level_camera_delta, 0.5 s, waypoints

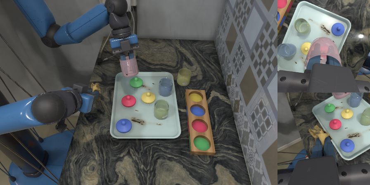R -156 550 473, 27 63 73, 93 3 -38, 7. L -36 541 585, 18 88 -44, -97 9 -23, 18. Base. Camera 752, -1 75 66, 100 1 0

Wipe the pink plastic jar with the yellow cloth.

R500500500500500500501 L455577453465494503512 B500500500
